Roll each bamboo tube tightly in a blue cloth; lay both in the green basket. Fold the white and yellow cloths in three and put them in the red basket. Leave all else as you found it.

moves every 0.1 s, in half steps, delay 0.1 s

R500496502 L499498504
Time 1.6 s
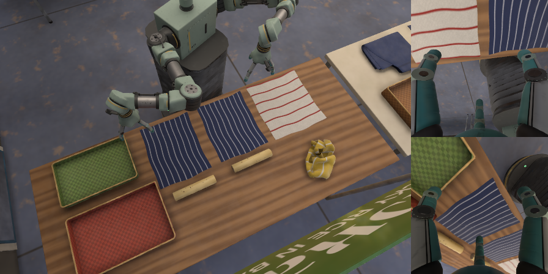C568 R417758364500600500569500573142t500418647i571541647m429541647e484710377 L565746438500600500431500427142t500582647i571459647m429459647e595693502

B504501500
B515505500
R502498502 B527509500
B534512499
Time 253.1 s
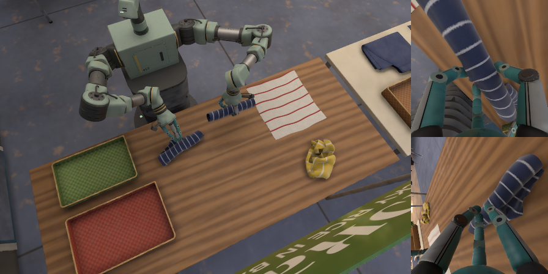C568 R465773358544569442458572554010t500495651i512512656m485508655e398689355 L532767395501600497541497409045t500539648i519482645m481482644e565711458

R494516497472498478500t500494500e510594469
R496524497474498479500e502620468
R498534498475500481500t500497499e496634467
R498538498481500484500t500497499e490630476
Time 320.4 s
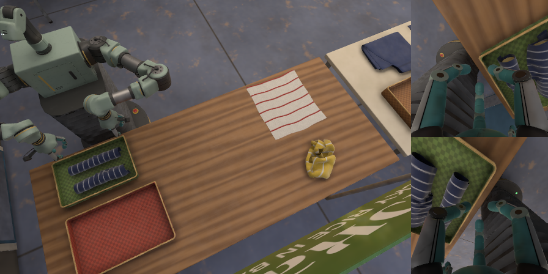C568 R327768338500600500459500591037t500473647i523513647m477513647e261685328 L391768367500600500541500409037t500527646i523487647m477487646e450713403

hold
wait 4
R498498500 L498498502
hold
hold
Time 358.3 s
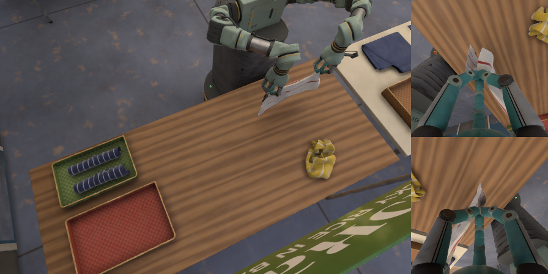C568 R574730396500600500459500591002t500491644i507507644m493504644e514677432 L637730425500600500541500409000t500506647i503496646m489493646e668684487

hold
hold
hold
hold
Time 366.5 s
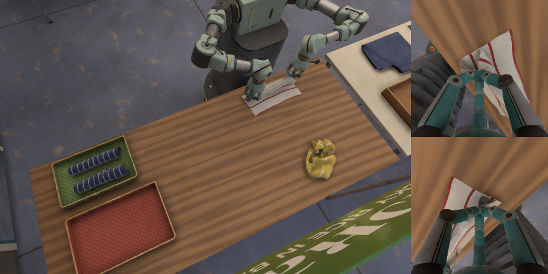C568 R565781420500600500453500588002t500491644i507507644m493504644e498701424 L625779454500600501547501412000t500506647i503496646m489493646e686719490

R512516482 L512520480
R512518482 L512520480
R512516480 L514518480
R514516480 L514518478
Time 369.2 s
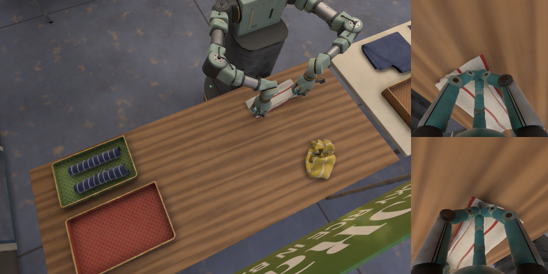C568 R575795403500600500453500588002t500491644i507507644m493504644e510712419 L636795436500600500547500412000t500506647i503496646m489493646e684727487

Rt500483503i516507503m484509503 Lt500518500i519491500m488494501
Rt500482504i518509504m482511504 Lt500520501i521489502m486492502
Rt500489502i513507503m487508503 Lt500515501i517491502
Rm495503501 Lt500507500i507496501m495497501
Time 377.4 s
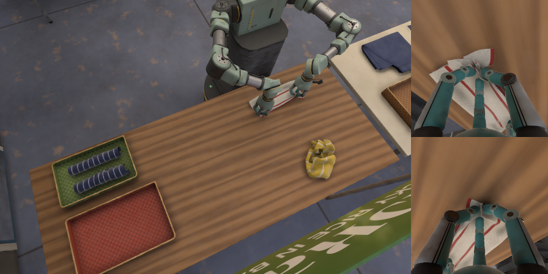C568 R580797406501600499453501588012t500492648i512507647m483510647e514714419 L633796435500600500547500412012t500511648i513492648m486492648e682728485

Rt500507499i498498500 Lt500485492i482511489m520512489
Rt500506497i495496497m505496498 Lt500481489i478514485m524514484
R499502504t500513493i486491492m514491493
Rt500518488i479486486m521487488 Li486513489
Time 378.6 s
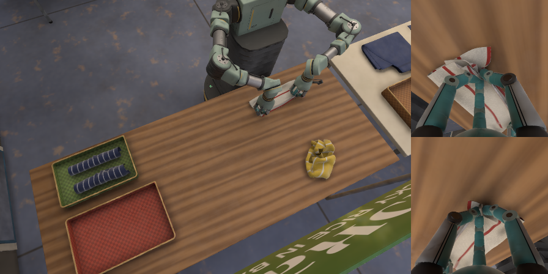C568 R580797406501600500453501588004t500495647i510508646m489506645e514714419 L633797435499600500547500412001t500509646i500493642m491495646e682729485

hold
hold
R496502501 L501504504
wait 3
L501502504
hold
hold
R496504501
hold
R496502501 L502504502
hold
hold
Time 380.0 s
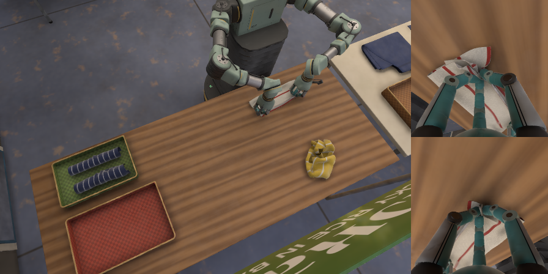C568 R580797406501600500453501588004t500495647i510508646m489506645e514714419 L633797435499600500547500412001t500509646i500493642m491495646e682729486

L501502504
hold
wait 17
R496496501 L501496504
R495488503500500502500 L499488506
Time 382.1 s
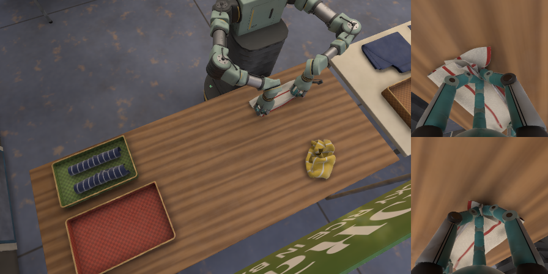C568 R580797406501600500453501588004t500495647i510508646m489506645e514714419 L633797435499600500547500412001t500509646i500493642m491495646e682729486

R495476505 L497476507
R494464509 L497466507500500498500
R496456511502502502500 L496456509
R495452513 L498452512
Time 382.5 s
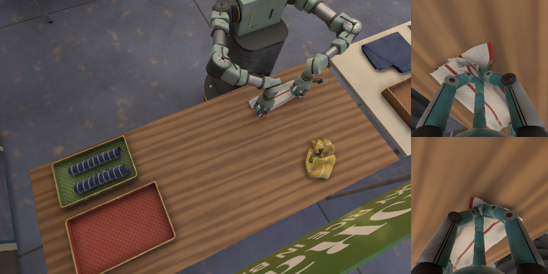C568 R580794406500600500453500588004t500495647i510508646m489506645e514712419 L633794436499600500547500412001t500509646i500493642m491495646e682727485

R497450516 L497450514
R496450520 L499450516
R498450522500502500500 L501450516500502498500
R499452524 L505450519
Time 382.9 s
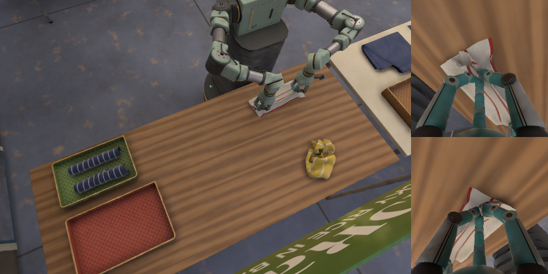C568 R579787409500600500453499588004t500495647i510508646m489505645e513707420 L632787437500600500547500412001t500509646i500493642m491495646e683722486

R501452525500504502500 L506450522
R505454525 L508452522502502500500
R507454526 L510452522
R508454524500502500500 L512454521500504500500
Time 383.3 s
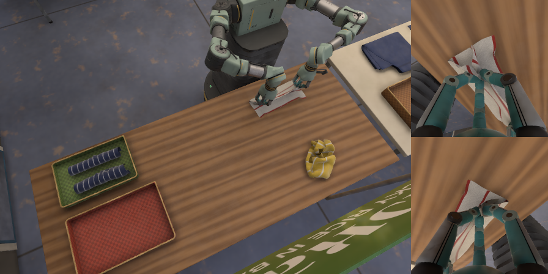C568 R579781412500600500454500589004t500495647i510508646m489505645e513702421 L633781440501600500546500411001t500509646i500493642m491495646e684717488

R508454520500502500500 L513452519
R511452518 L514452513
R512452514500502500500 L514452511500502500500
R514452511500502500500 L517452507
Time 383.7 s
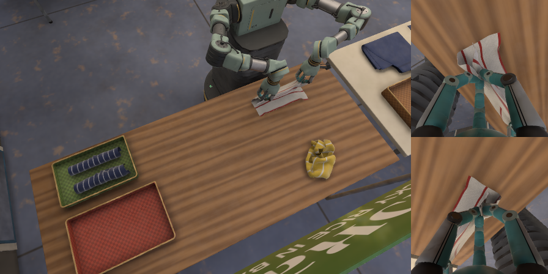C568 R581774415499600500456499590004t500495647i510508646m489505645e513697423 L634774442501600500545500410001t500509646i500493642m491495646e686712490

R515454509500504500500 L517454505
R515454507e518468512 L518452503500502500500
R515452507 L518454503
R517452505500502500500 L520452502500504500500
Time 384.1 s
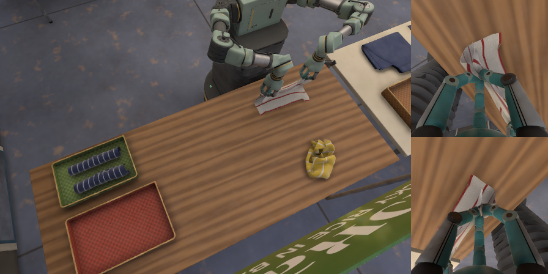C568 R583766417499600500457499590004t500495647i510508646m489505645e515692424 L637766443500600500544500410001t500509646i500493642m491495646e687708493

R518452503 L523454498
R520452504500504500500 L523454496
R520456502 L523458496500502500500
R518460501 L521462496
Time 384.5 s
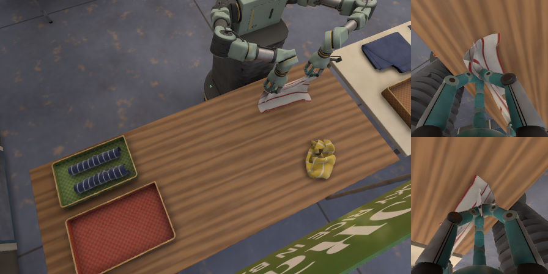C568 R586759417499600500458499591004t500495647i510509646m489505645e518687426 L641759443500600500542500409001t500509646i500493642m491495646e687703495

R515466499 L517468495500502500500
R512474500 L513474496
R506482499 L509482498
hold
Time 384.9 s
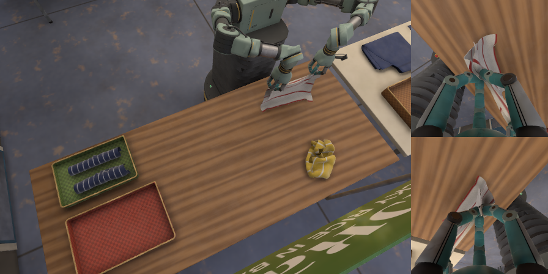C568 R589754417499600500459499591004t500495647i510509646m489505645e520684428 L644754442500600500542500409001t500509646i500493642m491495646e688700496

hold
R500498502
R500498502
hold
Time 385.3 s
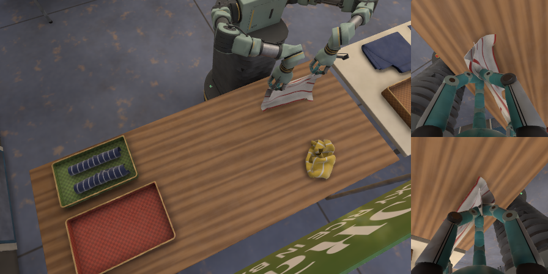C568 R589753417499600500459499591004t500495647i510509646m489506645e521684428 L644753441500600500541500409001t500509646i500493642m491495646e687699497

hold
hold
hold
hold
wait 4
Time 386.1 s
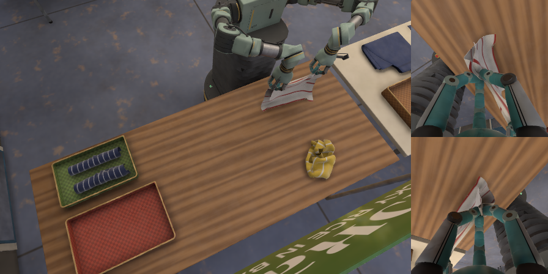C568 R590753417499600500459499591004t500495647i510509646m489506645e521684428 L644753441500600500541500409001t500509646i500493642m491495646e687699497

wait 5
R500488498498500500500 L502490498498500498500
R503480493496500499500 L503480493496500497500
R507468485493500497500 L507468483494500497500
R510460480491502496500 L510460478493500497500
R513452474491500496500 L513454472491502496500
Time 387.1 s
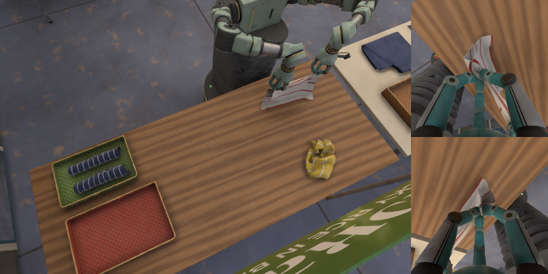C568 R590750415500600498459502591004t500495647i510509646m489506645e521683428 L645750440501600499541498409001t500509646i500493642m491495646e687698496

R516450470491500496500 L516450470491500496500
R517450466489500496500 L517448466489502496500
R517450465489500494500 L517450465489500496500
R517452463489500494500 L517452463489500494500
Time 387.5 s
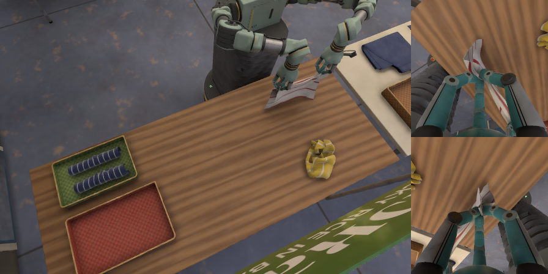C568 R593743410502600493459507591004t500495647i510509646m489506645e523680430 L648743434503600493541493409001t500509646i500493642m491495646e685693496

R517452463489500494500e519488508 L517454463489500494500
R518456461489500496500 L518456461489500494500
R518458461487500495500 L518458461489500494500
R518460459487500495500 L518460459487500495500
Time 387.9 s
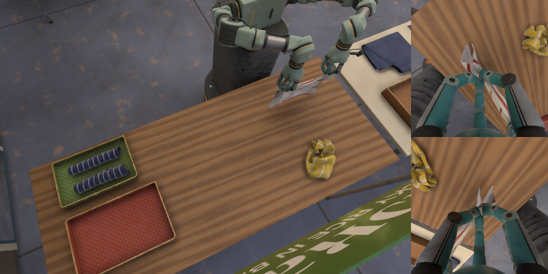C568 R596736403505599488460514590004t500495647i510509646m489506645e525678431 L650736428506599488540486410001t500509646i500493642m491495646e682689496

R518460459487500493500 L518462459487500493500
R518460457487500493500 L520460457487500495500
R520462457489500494500 L521462455487500493500
R521464455489500496500 L521464453489500494500
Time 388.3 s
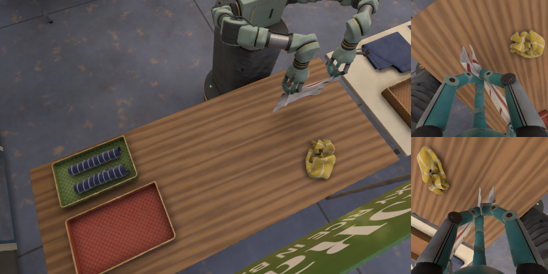C568 R599730396508598481460521589004t500495647i510509646m489506645e527677432 L654730421509598481540479411001t500509646i500493642m491495646e679686494

R521466453489500496500 L521466453489500494500
R521468451487500495500 L521466451487500493500
R520470451487500493500 L521468453487500495500
R519472455487500493500 L521470455487500495500
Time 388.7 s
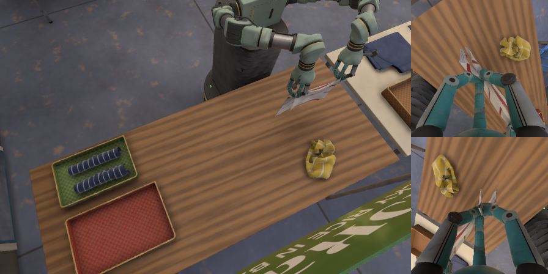C568 R603725388511596475461527588004t500495647i510509646m490506645e532678432 L657725412512596475539473412001t500509646i500493642m491495646e675685492

R518474459489500494500 L520474459489500496500
R515480466491500496500 L517480466
R511484474 L513484474493500497500
R507490485 L507490485
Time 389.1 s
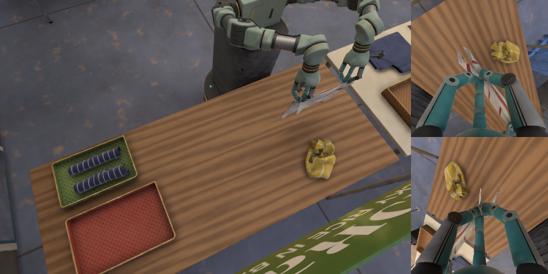C568 R606722381513594470461533586004t500495647i510509646m490506645e536679432 L660722406513595470539467414001t500509646i500493642m491495646e672684489

hold
L500496500
R500496502498500500500
hold
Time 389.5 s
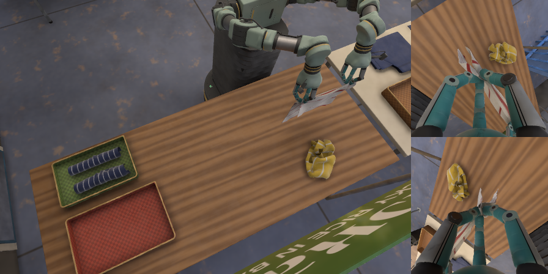C568 R607721380513594469461534586004t500495647i510509646m490506645e538680432 L661721404514594469538466414001t500509646i500493642m491495646e670684489

hold
hold
hold
R497498504
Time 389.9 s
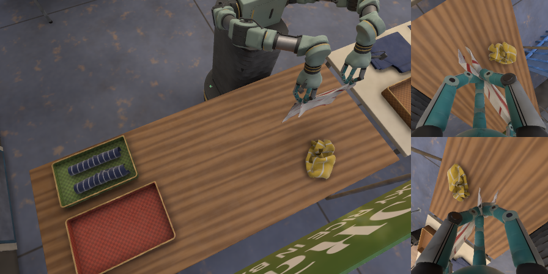C568 R607721379514594469461534586004t500495647i510509646m490506645e538680432 L661721404514594469538466414001t500509646i500493642m491495646e670684489

B500497500
B500492500
B500486500
L494496501500500498500 B501481500
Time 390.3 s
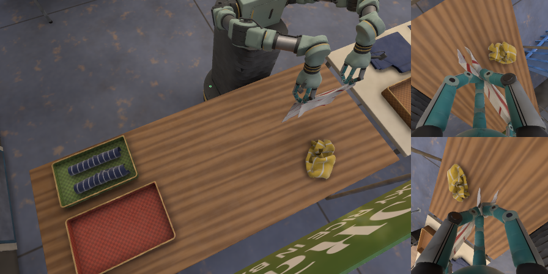C568 R606721379513594468461534586004t500495647i510509646m490506645e537680431 L660721403514594468538466414001t500509646i500493642m491495646e669684488

B501477500
B501472500
L498498502 B501467500
B501463500
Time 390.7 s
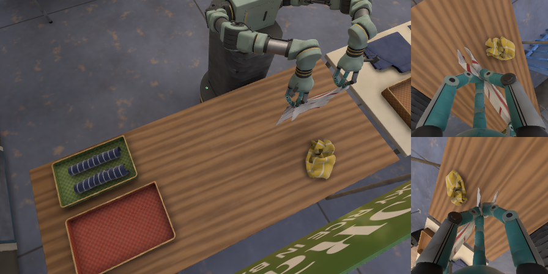C568 R598721375513594469461534586004t500495647i510509646m490506645e529680428 L652721400514594469538466414001t500509646i500493642m491495646e661684484

B501459500
B501454500
B501450500
B501446500
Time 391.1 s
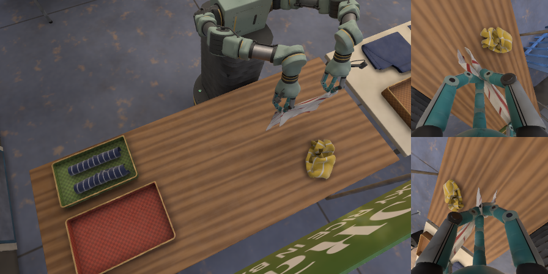C568 R582721368513594468461534586004t500496647i510509646m490506645e514680421 L636721392514594469538466414001t500509646i500493642m491495646e647684477

B502443500
B502439500
B502436500
B501432500
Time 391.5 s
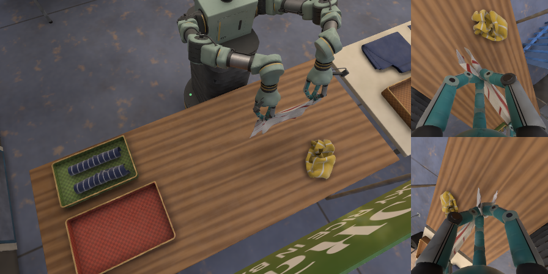C568 R563721359513594469461534586004t500496647i510509646m490506645e494680411 L618721383514594469538466414001t500509646i500493642m491495646e627684468

B502430500
B502428500
B502426500
B502423500
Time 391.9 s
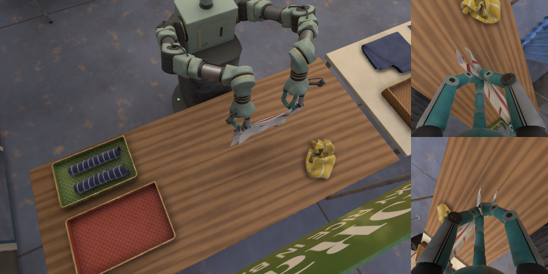C568 R535721346513594469461534586004t500496647i510509646m490506645e470680399 L589721370514594469538465414001t500509646i500493642m491495646e602684456

B502421500
B502420500
B502420500
B502419500
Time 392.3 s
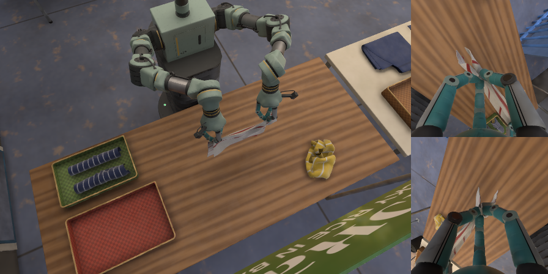C568 R507721332514594469461534586004t500496647i510509646m490506645e442680386 L561721357514594469538466414001t500509646i500493642m491495646e574684443

B502418500
B502418500
B502418500
B502419500
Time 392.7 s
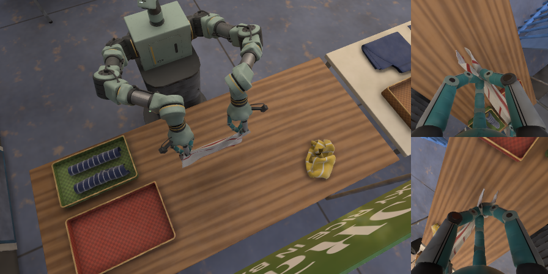C568 R477721318514594469461534586004t500496647i510509646m490506645e412680372 L532721343515594469538466414001t500509646i500493642m491495646e545684429

B502419500
B502421500
B502422500
B502424500
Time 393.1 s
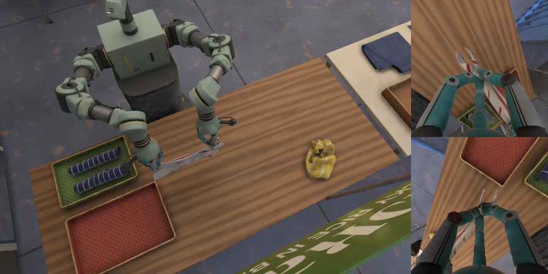C568 R448721305514594469461534586004t500496647i510509647m490506645e383680359 L503721329515594469538466414001t500509646i500493642m491495646e516684415

B502425500
B502428500
B502430500
B502433500
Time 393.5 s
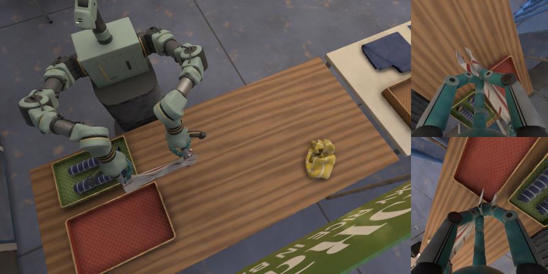C568 R422721292514594469461534586004t500496647i510509647m490506645e356680346 L476721316515594469538466414001t500509646i500493642m491495646e489684403

B502436500
B502440500
B502443500
B501446500
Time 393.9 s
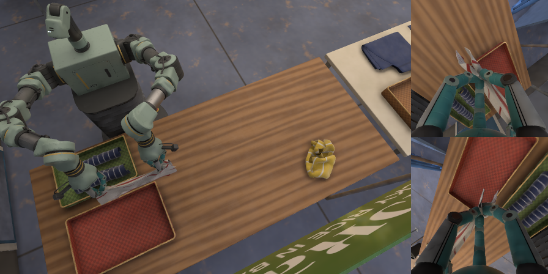C568 R402721282514594469461534586004t500496647i510509647m490506645e333680335 L456721307515594469538466414001t500509646i500493642m491495646e465684391

B501450500
B501455500
B501459500
B501463500
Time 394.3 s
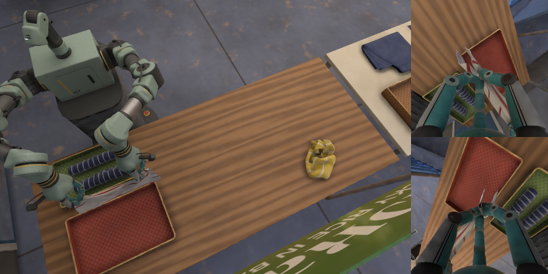C568 R381721273514594469461534586004t500496647i510509647m490506645e315680326 L436721297515594469538466414001t500509646i500493642m491495646e447684383

B501467500
B501472500
B500477500
B500483500
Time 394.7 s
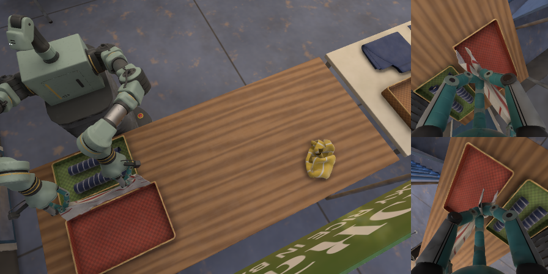C568 R370721267514594469461534586004t500496647i510509647m490506645e303680320 L424721292515594469538466414001t500509646i500493642m491495646e435684377

B500487500
B501492500
hold
hold
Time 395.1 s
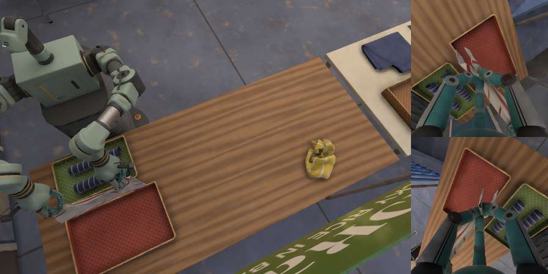C568 R366721266514594469461534586004t500496647i510509647m490506645e297680318 L420721290515594469538465414001t500509646i500493642m491495646e430684375

hold
hold
hold
hold
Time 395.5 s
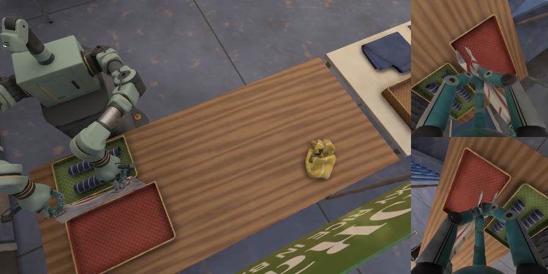C568 R366721266513594469461534586004t500496647i510509647m490506645e297680318 L421721290514594469538466414001t500509646i500493642m491495646e430684375

hold
hold
hold
hold
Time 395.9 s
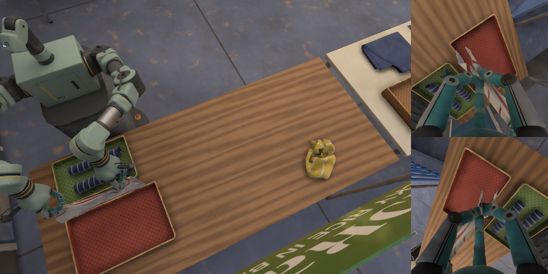C568 R366721265514594469461534586004t500496647i510509647m490506645e297680318 L421721290515594469538466414001t500509646i500493642m491495646e430684375

hold
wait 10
R499498494498500500500 L501498496498500500500
R503498486494500497500 L503498486494500497500
R505498474493500497500 L505498474493500497500
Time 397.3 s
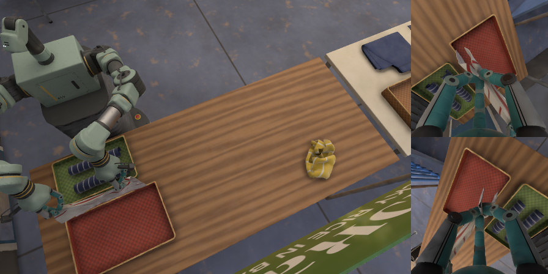C568 R366721265514594468461535586004t500496647i510509647m490506645e297680318 L421721290515594468538465414001t500509646i500493642m491495646e430684375

R507500465491500496500 L509500465491500496500
R508500457489500494500 L510502457489500496500
R511504453487500493500 L511504453487500493500
R511504453485500493500 L513504452485500493500
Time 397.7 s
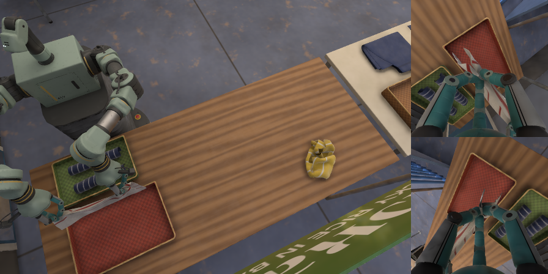C568 R368721260515592465462539584004t500496647i510509647m490506645e299682317 L422721285516592465537461416001t500509646i500493642m491495646e428685372

R513504454485500493500 L513504454485500493500
R513504454485500493500 L515504454485500493500
R513504454485500493500 L515506454485500495500
R515508454485500493500 L515506454485500493500
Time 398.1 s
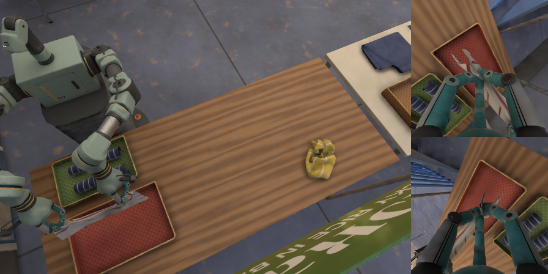C568 R370722251519588457464547580004t500496647i510509647m490506645e301685316 L425722275520588457536453419001t500509646i500493642m491495646e425688369

R515508454485500493500 L516508456485500493500
R516508456483500493500 L516510456485500493500
R516508456483500493500 L518510457483500493500
R519510455483500493500 L521512455483500493500
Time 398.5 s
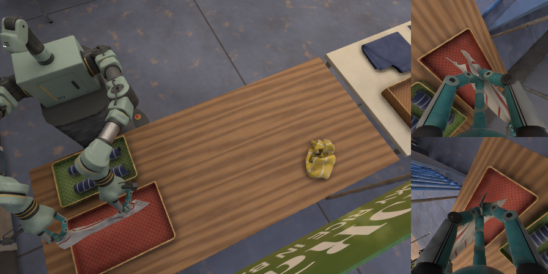C568 R373724243522584450465554577004t500496647i510509647m490506645e304689315 L427724268522584451534446423001t500509646i500493642m491495646e422691366

R521512451483500493500 L523512452483500493500
R524516448483500493500 L524514450483500493500
R522518447481500492500 L524518448481500492500
R522522449481500492500 L523520452481500492500
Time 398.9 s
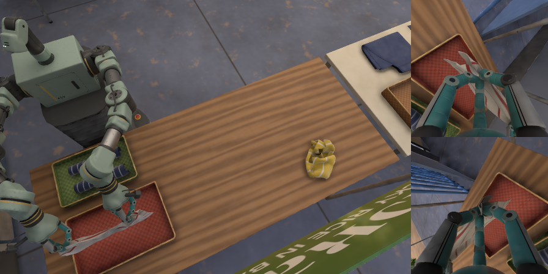C568 R377726235525579444468562572004t500496647i510509647m490506645e309693314 L431726259525578443532438428001t500509646i500494642m491495646e419696362

R521522455481500490500 L521524455481500492500
R518524461481500490500 L517524463481500492500
R514526468481500492500e516530499 L514528468481500490500
R508530479483500493500 L510530480483500493500
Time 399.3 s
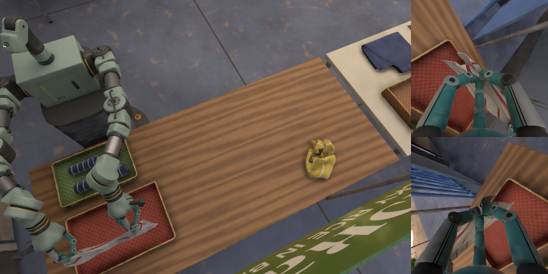C568 R380729227529573437470569566004t500496647i510509647m490506645e314699314 L434729252528573437530431434001t500509646i500494642m491495646e416701359

R504532489487500495500 L506534489487500493500
R500536498 L502536498
R499538504 L499536504498500498500
R497536506500500500500 L499534506
